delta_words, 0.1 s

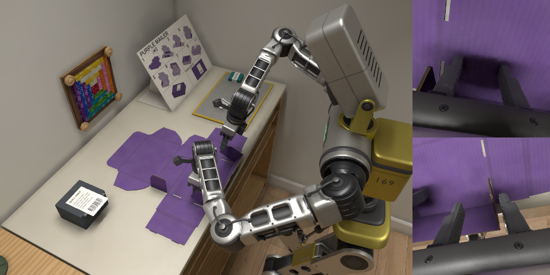R 69 891 909, -22 97 8, 44 3 90, 50. L -27 994 771, -7 100 3, 44 0 90, 50. Base. Camera 1010, 0 69 72, 100 0 0

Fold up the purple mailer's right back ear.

R left 33 down 4 away 46 tipnear 5 ccw 1 tipright 6 open 11 L down 17 away 1 B500500500
